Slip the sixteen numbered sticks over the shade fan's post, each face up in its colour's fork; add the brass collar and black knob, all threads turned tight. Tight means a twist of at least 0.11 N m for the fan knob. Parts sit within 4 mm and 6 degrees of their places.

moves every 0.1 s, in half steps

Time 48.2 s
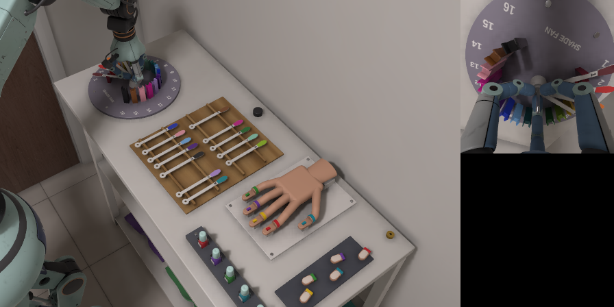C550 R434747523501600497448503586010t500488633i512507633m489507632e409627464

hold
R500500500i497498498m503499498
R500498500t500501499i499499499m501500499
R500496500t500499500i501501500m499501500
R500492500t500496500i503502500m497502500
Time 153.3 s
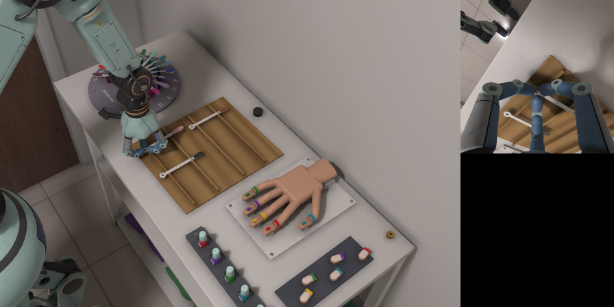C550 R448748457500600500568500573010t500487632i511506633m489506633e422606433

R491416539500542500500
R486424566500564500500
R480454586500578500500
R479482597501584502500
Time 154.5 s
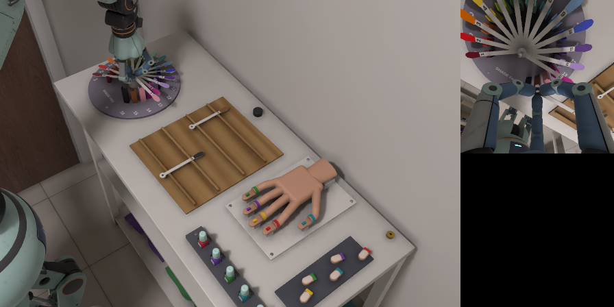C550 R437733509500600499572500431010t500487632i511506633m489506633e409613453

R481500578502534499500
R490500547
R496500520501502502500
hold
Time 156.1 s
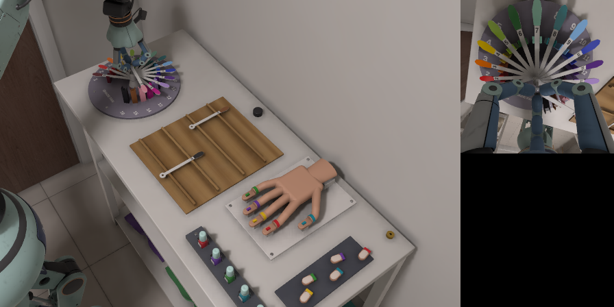C550 R433736524502600497553497415010t500487632i511506633m489506633e407621460

R500510500
R500510500
R500512500
R500512500
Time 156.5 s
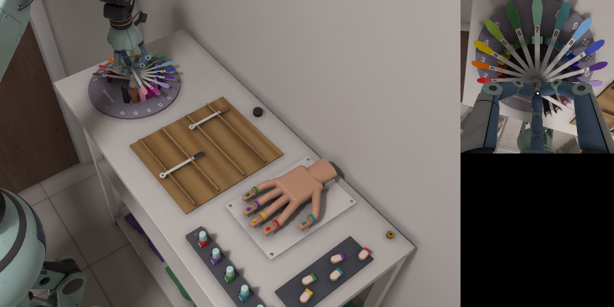C550 R433739524502600497553497415010t500487633i511506633m488506633e408622461

R500510500
hold
hold
hold
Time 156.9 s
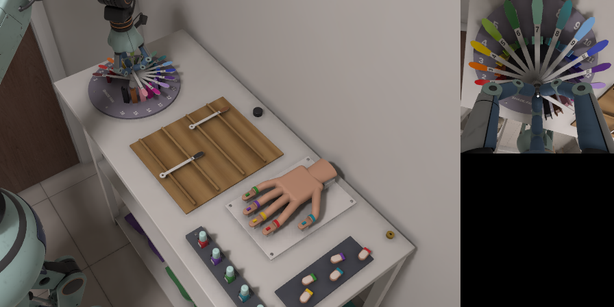C550 R433740524502600497553497415010t500487633i511506633m488506633e408623462

R500506500503500503500
R500510500506500504500
R500512500
R500510500
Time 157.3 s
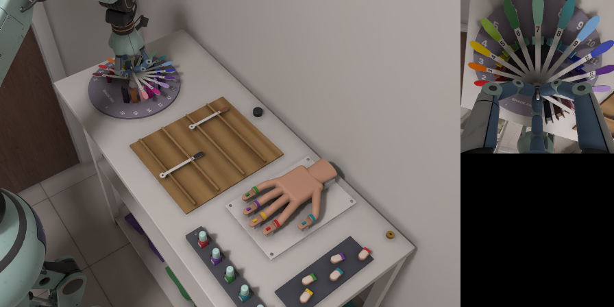C550 R433742524500600500553500415010t500487633i511506633m489506633e409623461

R500508500
hold
hold
hold
Rt500501500i498499499m502499499
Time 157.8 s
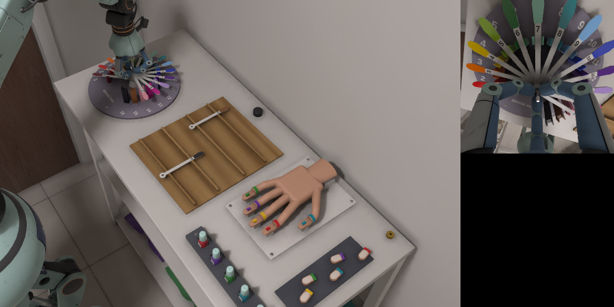C550 R433743524500600500553500415010t500487633i511506633m489506633e409624462

R500498500t500499500i499500500m501500500
R500496500t500498500i502501500m498501500
R500492500t500495500i504502500m496502500
R501474497t500495500i505503500m495503500
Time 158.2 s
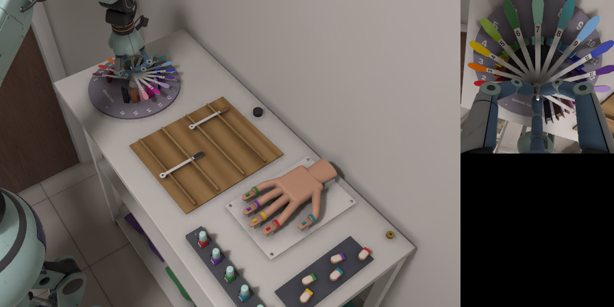C550 R433741524500600500553500415015t500484633i514507633m486507633e409623461

R509456489500496500500
R534454464500474500500
R560466438500450500500
R570486429500430500500
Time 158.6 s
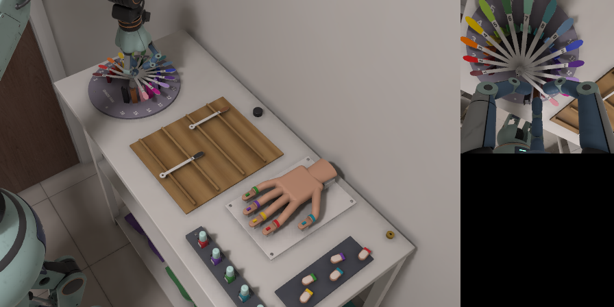C550 R442733515500600501573501432021t500482633i516509633m484509633e411616455

R568502432500418500500
R562508438497414499500
R559508441497412499500
R557508442499410498500
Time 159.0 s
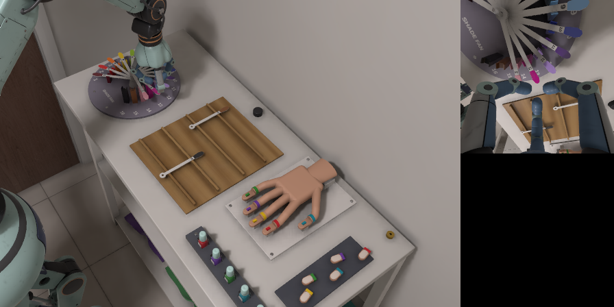C550 R456734501500600500599500489021t500482633i516509633m483509633e418614448

R555508444499412498500
R559508441497412499500
R562510438497414499500
R568520430500418500500
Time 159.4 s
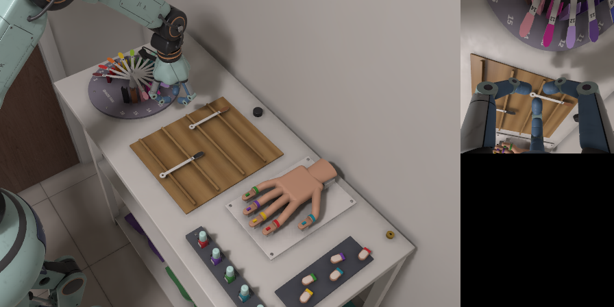C550 R468737488500600500586500551021t500482633i516509633m483509633e424614442

R570532429500428500500
R549544450499456498500
R524550477497482499500
R506534494
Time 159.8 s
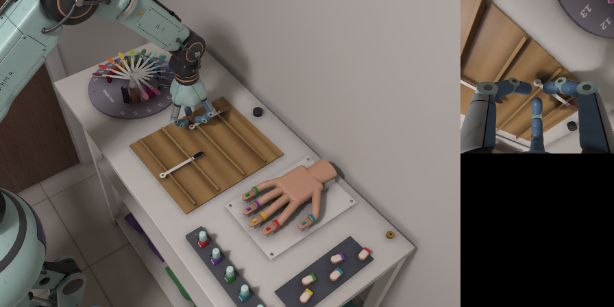C550 R477746479499600499568501573021t500482633i516509633m483509633e432619440

hold
hold
hold
R501512502
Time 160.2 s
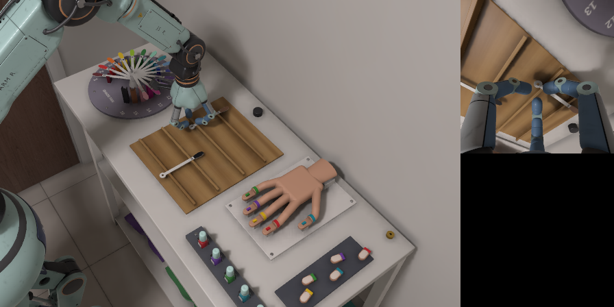C550 R477746479500600499569501573021t500482633i516509633m483509633e432620440

R501522504500498500500
R501526504
R501524502
R500516500
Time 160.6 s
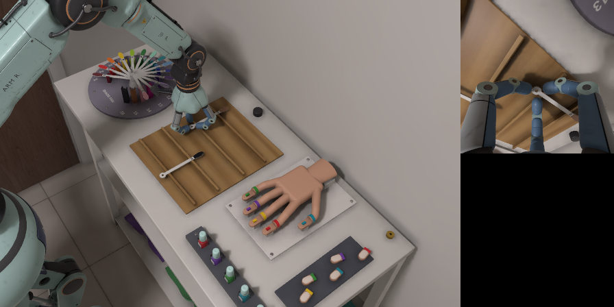C550 R477752479500600499568501573021t500482633i516509633m483509633e434624442

hold
hold
Rt500505500i495498500m504498500
hold
Rt500505500i495497500m504498500
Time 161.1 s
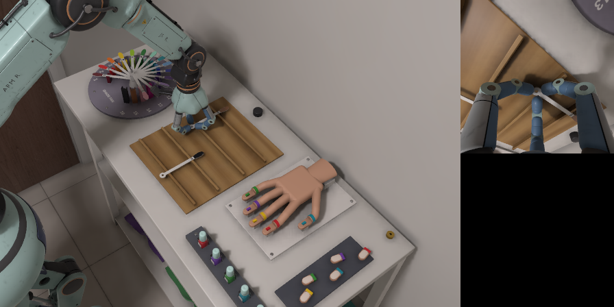C550 R478752479500600499568501573013t500486633i513508633m487508633e434624442

Rt500504500i495497500m504498500
Rt500504500i495497500m504498500
Rt500504500i495497500m504498500
Rt500501498i497498497m503499498
